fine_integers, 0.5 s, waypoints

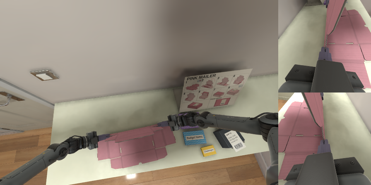R 315 -174 49, 11 84 -54, 96 4 27, 2. L 316 176 50, 11 -84 -53, -96 4 -26, 2. Base. Head -12 68. Camera 216 -12 927, 37 -8 -92, -21 -98 0
31549,-17420,4930,-15145,-18351,-11080,151,31566,17630,4985,15145,-18297,11078,151,0,0,0,-2082,11789

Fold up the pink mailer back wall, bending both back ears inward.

30129,-16566,5113,-20522,-12386,-10540,0,30098,16789,5089,20497,-12360,10493,0,0,-1,-1,-2086,11789
